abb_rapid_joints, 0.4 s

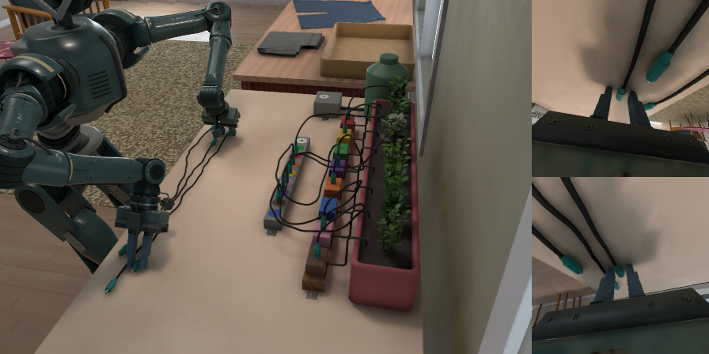R joints 94 66 -123 120 -120 94 -27, 350 -406 16, -2 -55 -83, 100 -4 0, 21. L joints 98 32 -127 116 -103 91 -7, 370 243 16, 2 55 -84, -100 5 0, 28. Torso joints 329. Base. Camera 846 -1152 780, -21 81 -54, 97 23 -3
T_ROB_R: MoveAbsJ [94.5,65.8,-123.2,120.2,-120.5,93.6,-27.1], vmax, fine, tool0;
T_ROB_R: g_MoveTo 20.6;
T_ROB_L: MoveAbsJ [98.1,31.7,-126.5,115.8,-102.8,91.1,-7.5], vmax, fine, tool0;
T_ROB_L: g_MoveTo 28.2;
Set_torso [328.6];
Set_base [0.0,0.0,0.0];

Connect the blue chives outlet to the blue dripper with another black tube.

T_ROB_R: MoveAbsJ [94.6,66.4,-123.1,120.7,-120.7,93.3,-27.1], vmax, fine, tool0;
T_ROB_R: g_MoveTo 0.0;
T_ROB_L: MoveAbsJ [98.3,31.8,-126.6,116.3,-103.0,91.1,-7.6], vmax, fine, tool0;
T_ROB_L: g_MoveTo 0.2;
Set_base [0.2,0.0,0.0];
